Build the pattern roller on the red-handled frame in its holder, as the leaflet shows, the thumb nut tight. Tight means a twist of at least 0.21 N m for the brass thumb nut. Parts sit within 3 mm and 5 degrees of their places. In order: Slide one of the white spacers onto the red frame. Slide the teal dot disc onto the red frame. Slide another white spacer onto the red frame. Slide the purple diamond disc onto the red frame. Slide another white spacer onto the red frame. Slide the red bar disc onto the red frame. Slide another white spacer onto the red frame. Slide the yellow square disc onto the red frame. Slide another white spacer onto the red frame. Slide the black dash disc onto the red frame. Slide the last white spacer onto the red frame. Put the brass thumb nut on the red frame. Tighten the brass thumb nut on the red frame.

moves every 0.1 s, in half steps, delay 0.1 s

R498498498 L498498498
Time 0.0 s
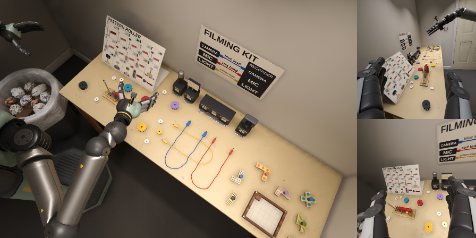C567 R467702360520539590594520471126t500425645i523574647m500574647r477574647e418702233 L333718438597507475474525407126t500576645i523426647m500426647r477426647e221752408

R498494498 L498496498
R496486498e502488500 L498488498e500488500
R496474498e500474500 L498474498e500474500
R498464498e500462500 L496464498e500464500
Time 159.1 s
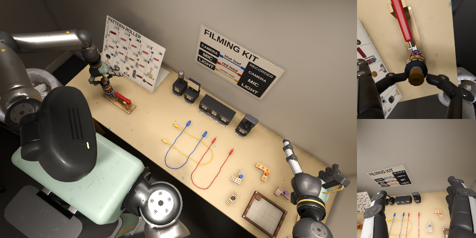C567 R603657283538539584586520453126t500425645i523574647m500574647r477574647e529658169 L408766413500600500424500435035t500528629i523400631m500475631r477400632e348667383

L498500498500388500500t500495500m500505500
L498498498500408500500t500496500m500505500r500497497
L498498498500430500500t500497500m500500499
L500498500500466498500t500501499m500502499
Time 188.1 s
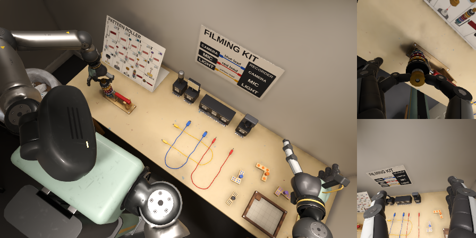C567 R602657283538539584586520453126t500425645i523574647m500574647r477574647e529657169 L407767412500600500600500493023t500523629i523423645m500483630r477423645e349662383

L500498498502520500500
L500498496500516500500
L500498496500514500500
L500498496500514500500
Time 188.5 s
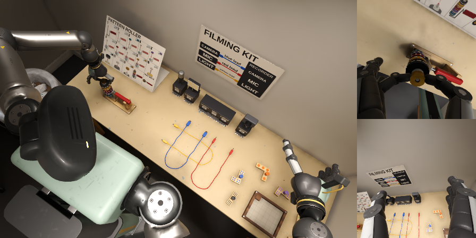C567 R602657283538539584586520453126t500425645i523574647m500574647r477574647e529657169 L407767412500600500598500478023t500523629i523423645m500483630r477423645e349662383

L500498498500514500500
L500498498500514500500
L498498498500496500500
hold
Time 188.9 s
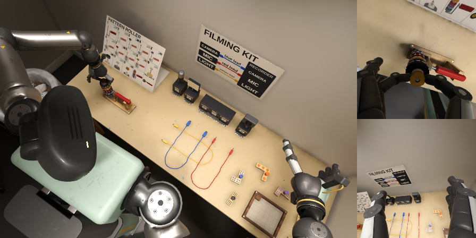C567 R603657283538539584586520453126t500425645i523574647m500574647r477574647e529657169 L407767413500600500595500470023t500523629i523423645m500483630r477423645e349662383

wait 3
Lt500491496m500515493
Lt500498499m500504499
Lt500501500m500501500
Lm500500499
Lt500501500
L500500498m500500499
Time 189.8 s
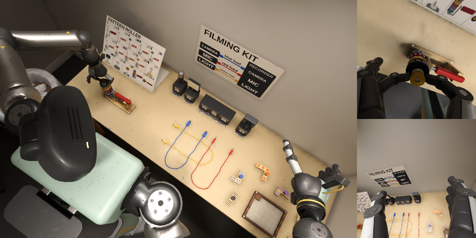C567 R603657283538539584586520453126t500425645i523574647m500574647r477574647e529657169 L407767412500600500597500474028t500526629i523423645m500481630r477423645e349662383

Lt500503500i500497499m500496500r500497499
Lt500507500i500489495m500491500r500488494
Lt500511501i500486493m500486500r500486492
Lt500507501i500484490m500490500r500486492
Lt500503500i500486490m500495500r500487491
Li500489492r500489492
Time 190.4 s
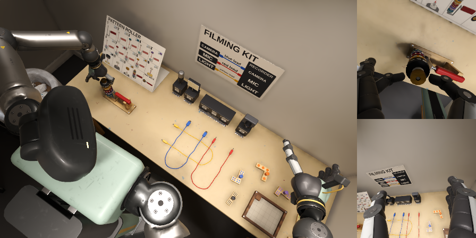C567 R603657283538539584586520453126t500425645i523574647m500574647r477574647e529657169 L407767412500600500597500474047t500534630i523410638m500469630r477409638e349662383

L498496498i500493495r500493494
L498492498t500499500i500496497
L498484498r500498498
L498470498
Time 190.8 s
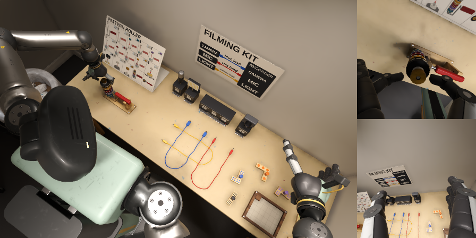C567 R603657283538539584586520453126t500425645i523574647m500574647r477574647e529657169 L407766412500600500597500474049t500534629i523398630m500468630r477399630e349662383

L496454492
L495434474
L492424454
L492436444
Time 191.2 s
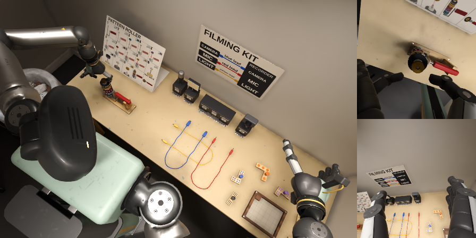C567 R603657283538539584586520453126t500425645i523574647m500574647r477574647e529657169 L407757410500600500597500474048t500533629i523397629m500468630r477398629e345660381

L490458444
L494474458
L495484472
L497492486
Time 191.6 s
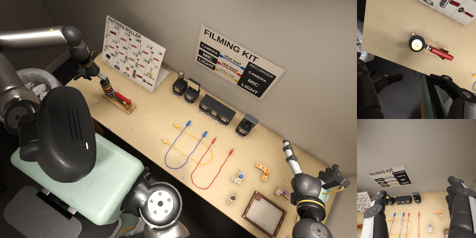C567 R602657283538539584586520453126t500425645i523574647m500574647r477574647e529657169 L406747399500600500597500474048t500533629i523397629m500468630r477398629e340658376

L498498496
hold
hold
hold
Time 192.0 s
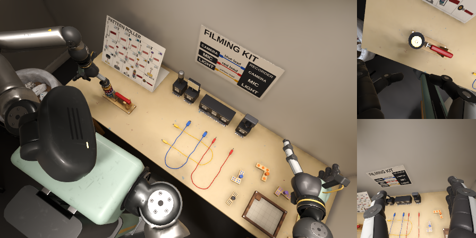C567 R603657283538539584586520453126t500425645i523574647m500574647r477574647e529657169 L406746398500600500597500474048t500533629i523397629m500468630r477398629e339658376

hold
hold
hold
hold
